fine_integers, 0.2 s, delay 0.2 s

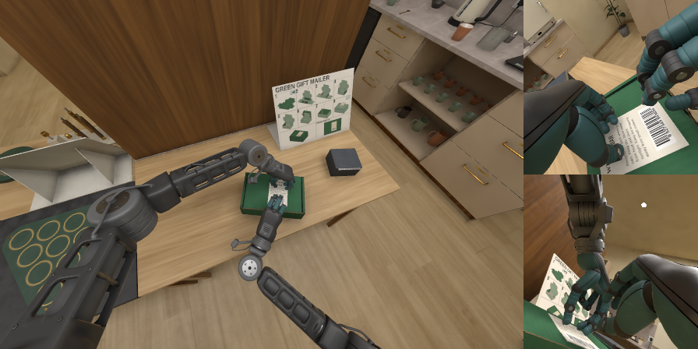R 458 -54 912, 81 -40 -43, 38 -20 90, 20, tips 14 29 125, 24 64 125, 6 64 125, -10 40 66. L 542 -76 874, 1 0 -100, 4 100 0, 26, tips 16 -27 124, 24 -71 125, 6 -66 124, -10 -41 63. Base. Head 0 60. Camera 228 0 1505, 50 0 -87, 0 -100 0
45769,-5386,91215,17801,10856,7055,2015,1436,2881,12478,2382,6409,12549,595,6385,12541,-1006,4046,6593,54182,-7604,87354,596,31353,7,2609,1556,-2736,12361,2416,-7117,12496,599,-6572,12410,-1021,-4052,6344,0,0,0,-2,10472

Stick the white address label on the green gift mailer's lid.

45027,-5274,91811,17802,10869,7033,1984,1454,2883,12483,2358,6380,12529,548,6353,12537,-1011,4070,6583,53870,-7054,85166,528,31383,265,2089,1567,-3008,12315,2321,-6763,12475,596,-6594,12394,-1020,-4157,5858,-5,2,-1,-16,10470
